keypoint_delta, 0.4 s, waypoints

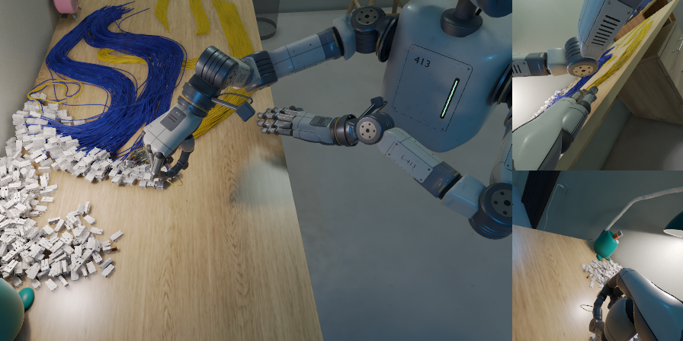R -162 624 544, -16 98 -13, -71 -21 -67, 0, tips 17 38 106, 20 47 107, 7 45 63, -10 43 56, -22 42 51. L 95 727 737, -32 93 18, 80 37 -48, 29, tips 55 -104 74, 27 -144 97, 4 -153 102, -17 -143 101, -40 -123 85. Camera 1418, 0 74 67, 100 0 0

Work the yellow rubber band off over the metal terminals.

R577539466511501508514503505t502507497i501494496m500500500r500500500l501499501 L558504426499499497502504485t500500500i500501501m500500500r500498497l501501500
